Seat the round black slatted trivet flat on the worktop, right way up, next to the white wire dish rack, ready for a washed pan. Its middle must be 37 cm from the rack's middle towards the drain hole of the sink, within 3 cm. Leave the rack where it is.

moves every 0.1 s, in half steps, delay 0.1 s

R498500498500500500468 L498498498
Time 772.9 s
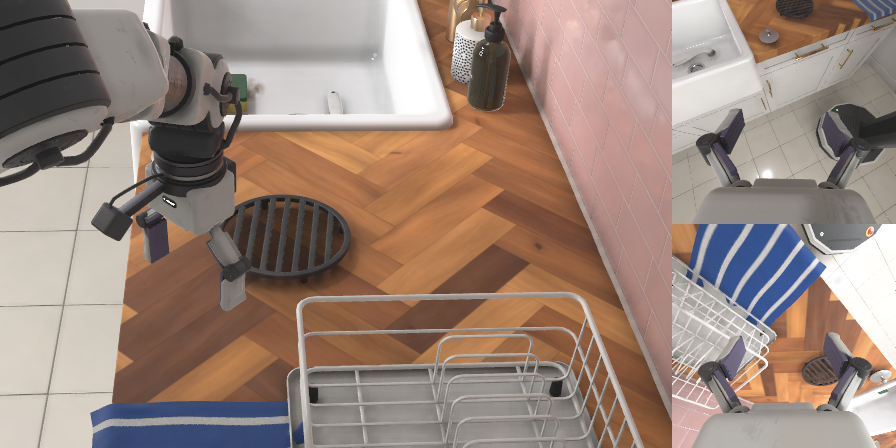C537 R469682470500600499424500565096e451589404 L349681618576559471462504408096e259605590

R501502506498492498500
R504510519496480498460
R510520539490464495460
R516528560487448493460
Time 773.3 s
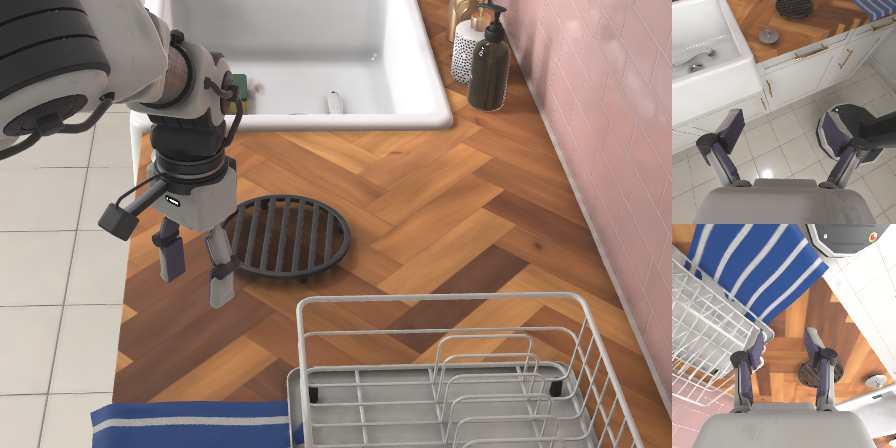C537 R470685474501600496417503555040e449583415 L349681618576559471462504408096e259605590

R520534575483434490460
R521538581483428488500
R521540583483426488500
R521540583485424488500
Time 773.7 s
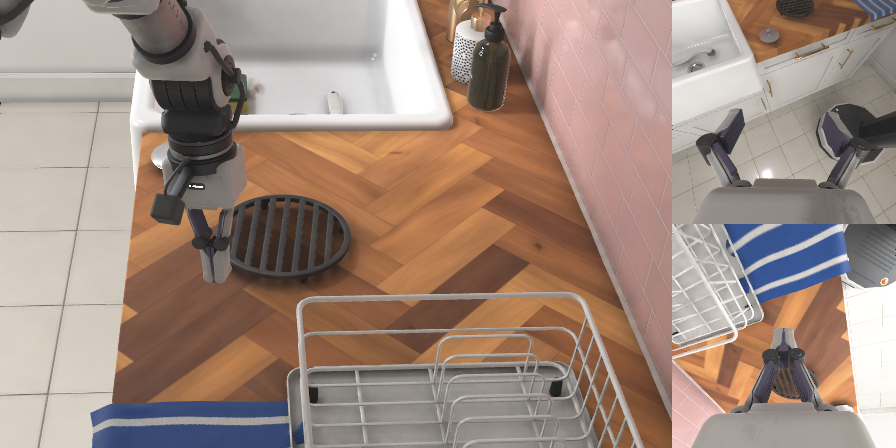C537 R474692490513598486402514511000e443577453 L349681619576559471462503408096e259605590

R523542583485424490500
R523542583485424490500
R525542583483424488500
R525540585483422488500
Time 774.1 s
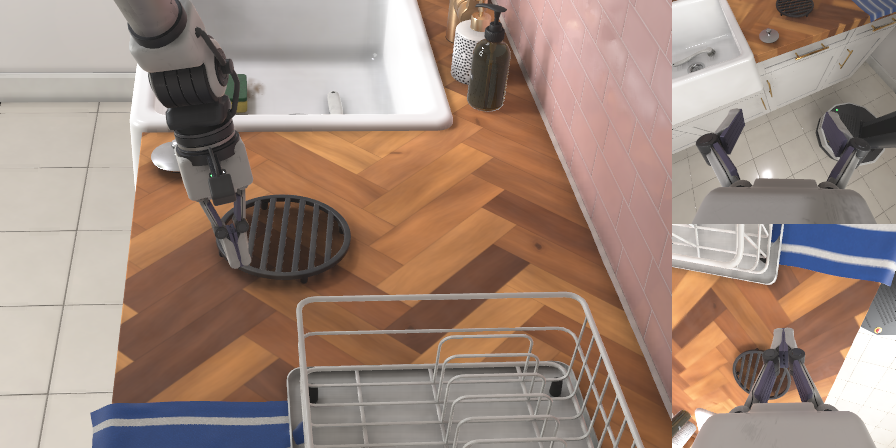C537 R478701507527595485411519459000e436584479 L349681618576559471462504408096e259605590

R523540585483422488500
R523540585485422488500
R523540585485424488500
R525542587483424488500
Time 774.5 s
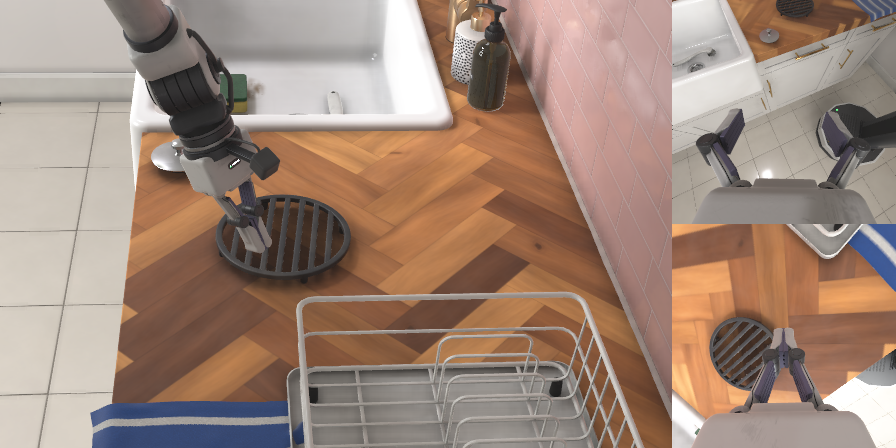C537 R483709524540591491444516418000e431594495 L349681619576559471462504408096e259605590

R525542587483424488500
R525540587483424488500
R523536583485426488500
R520534577485430488500
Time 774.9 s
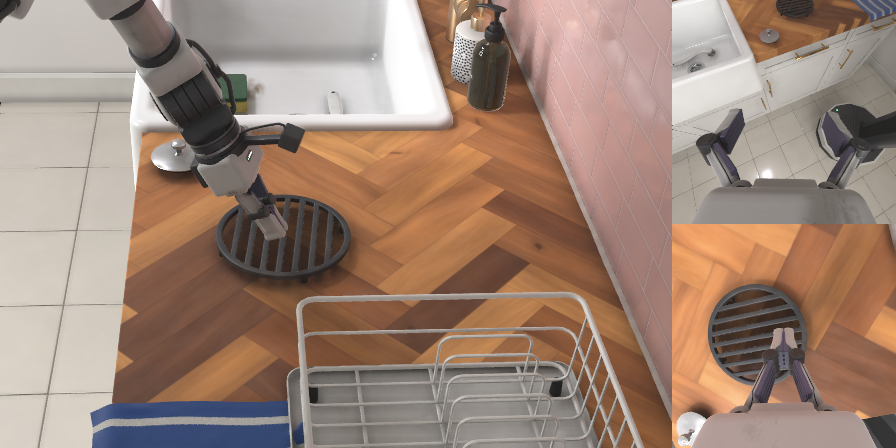C537 R487717541549587502492507401000e431605504 L349681619576559471462504408096e259605590

R516528560489444491500
R512518542493460493500
R508508523496476496500
R505502509500490498500
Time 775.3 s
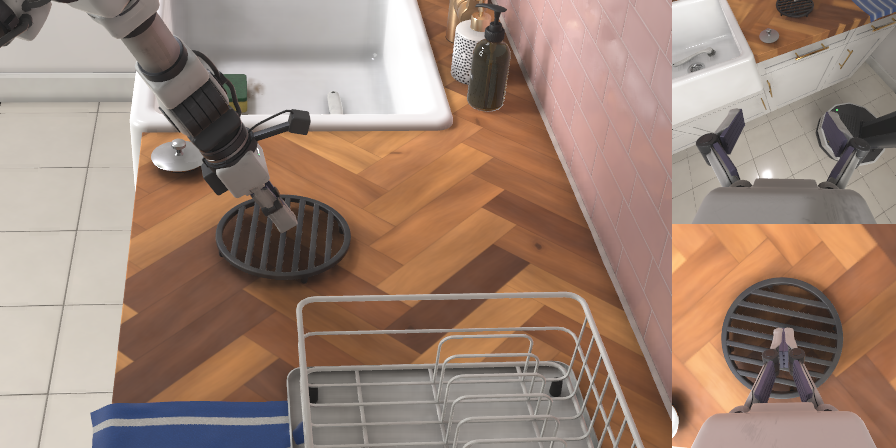C537 R489722551551585511522499402000e432612507 L349681619576559471462504408096e258605590

hold
hold
R500498496
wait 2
R499498494
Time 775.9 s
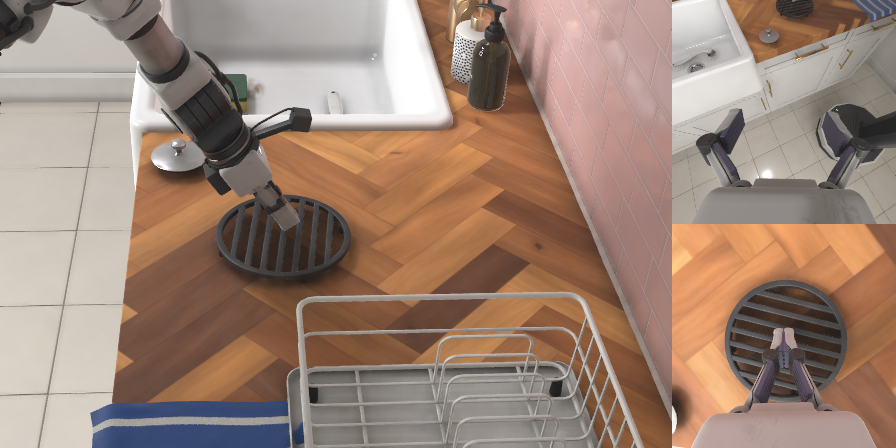C537 R490722552551585512523500403000e432612507 L349681619576559471462504408096e258605590

R499498492
hold
hold
hold
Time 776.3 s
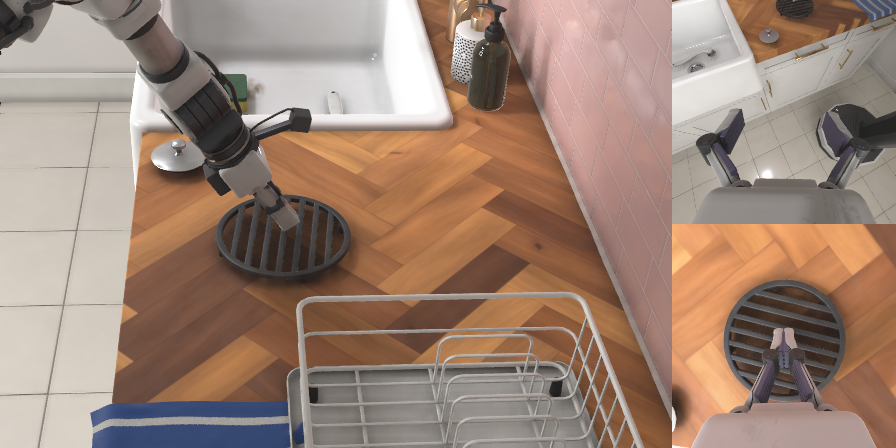C537 R490722551551585512523500403000e432612507 L349681618576559471462504408096e258605590

R500508496
R500518498
R500522498
R502516496
R511512489
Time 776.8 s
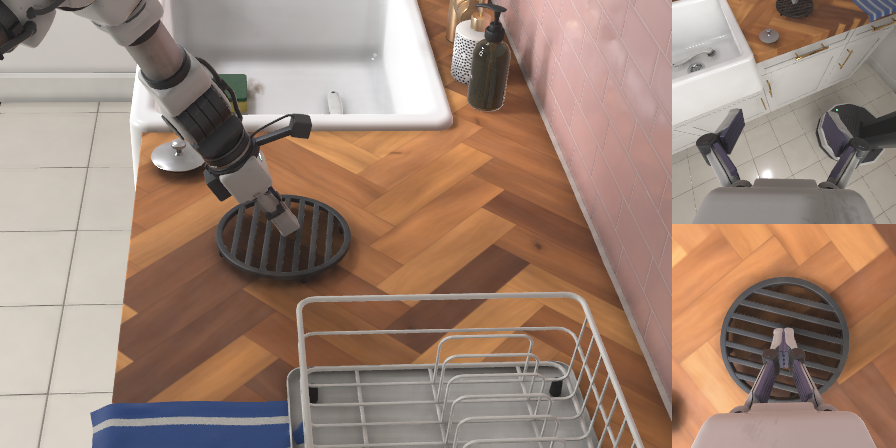C537 R490724551551585512523500403000e433614508 L348681618576558471462504408096e259605590

R522512482
R541512470
R557512458
R577512444500500500500
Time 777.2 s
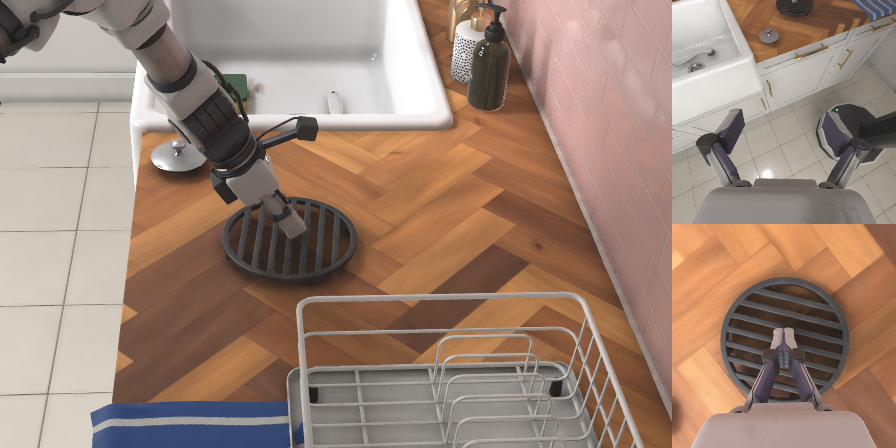C537 R494724548551585512523500403000e439614504 L348681619576558471462504408096e259604590

R588512435
R594512432500500498500
R594512432
R583512439
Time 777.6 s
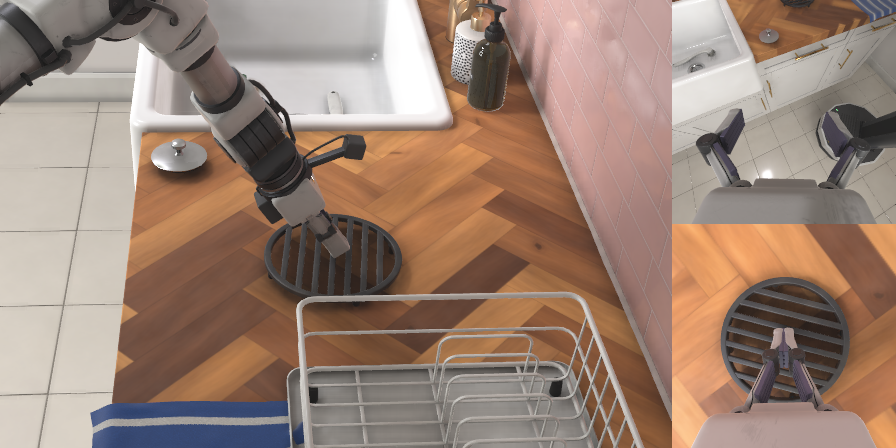C537 R511724538551585514524501403000e452616492 L348681618576558471462504408096e259605590

R570512449498502498500
R550512463
R535512474
R518512482
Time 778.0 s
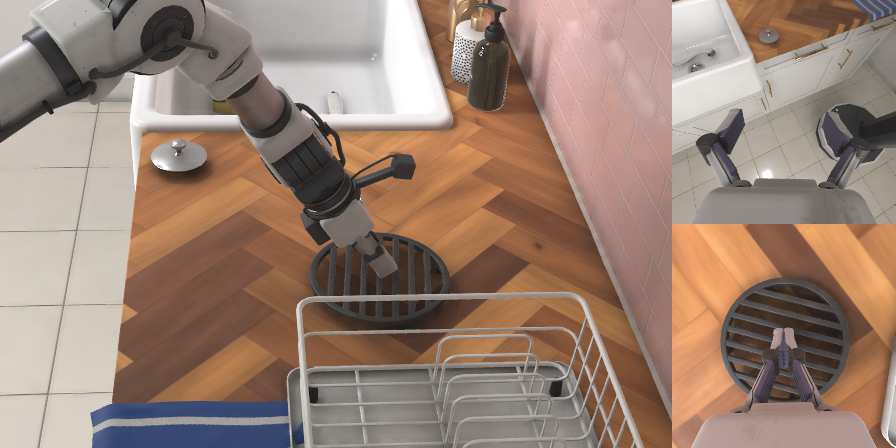C537 R523724530552584513523501403000e458618486 L348681618576558471462504408096e259605590

hold
hold
R503490492
R497466492500500500540
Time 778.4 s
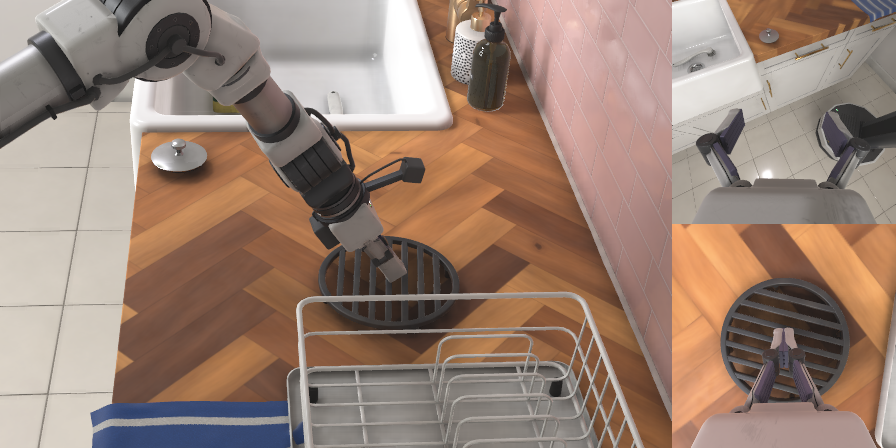C537 R524724529552584513523500403000e459618485 L348681619576558471462504408096e259605590

R479432494500500500540
R453410493500500500540
R432402493500500500540
R426408492500500500540 L494498497
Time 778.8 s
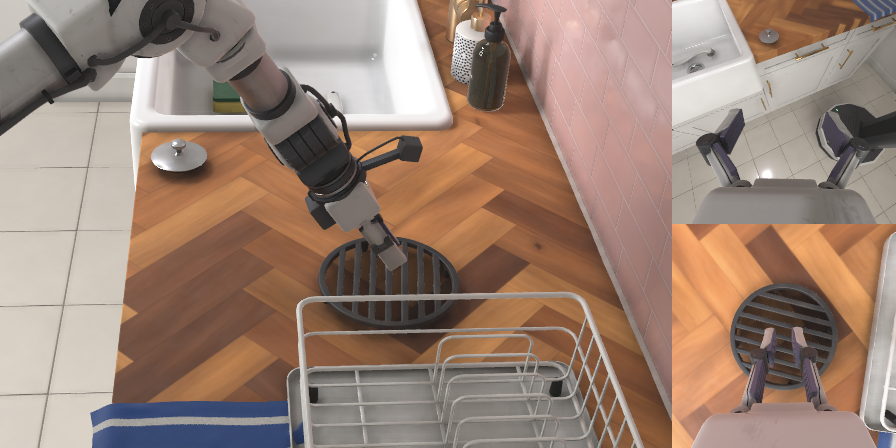C537 R519711528552584513523501403041e453603481 L349681618576559471462503408096e258605590

R436426493498500502540
R453448493498500502530
R472472495
hold
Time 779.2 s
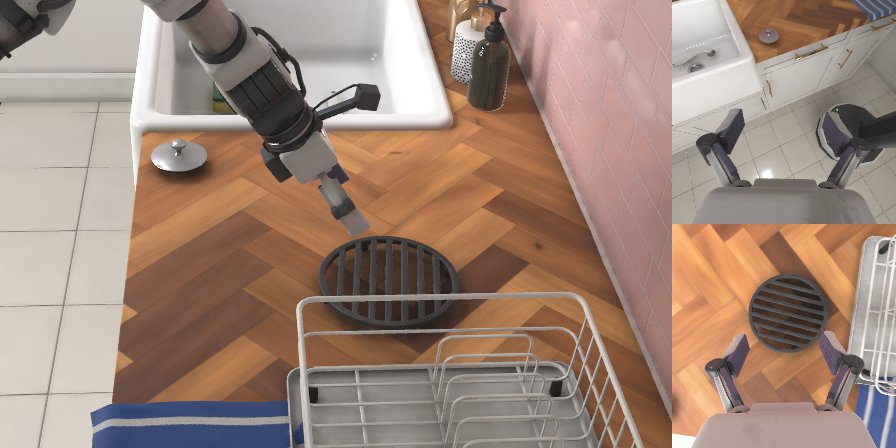C537 R508697527552584513524500403096e445592480 L349681619576558471462503408096e259605590

hold
hold
hold
hold
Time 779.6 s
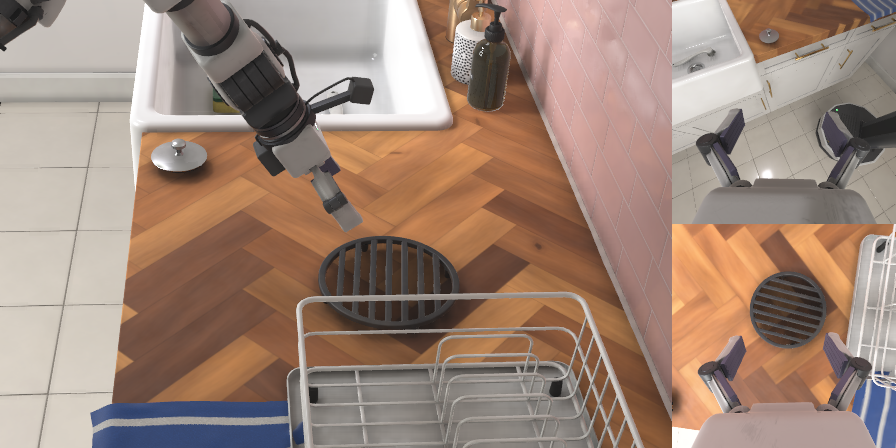C537 R507697527552585512523500403096e444592480 L349681619576559471462504408096e259605590

hold
hold
hold
hold
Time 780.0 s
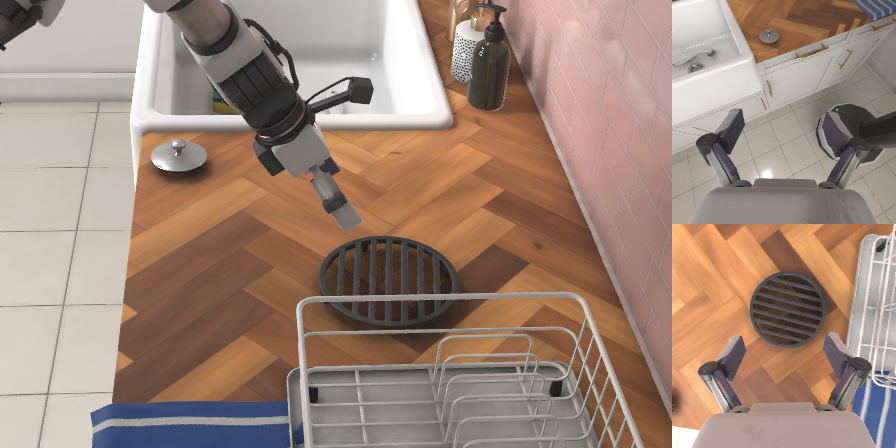C537 R507697527552585512523500403096e444592480 L349681619576559471462504408096e259605590

hold
hold
hold
hold
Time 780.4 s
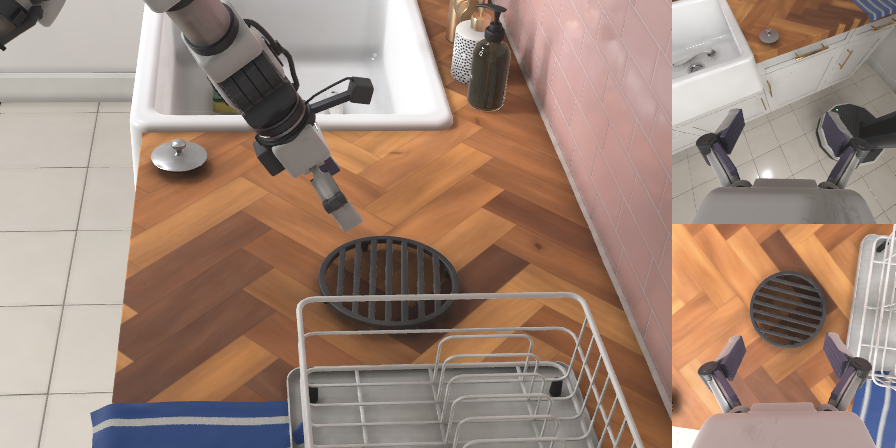C537 R507697527552585512523500403096e444592480 L349681619576559471462504408096e259605590

done
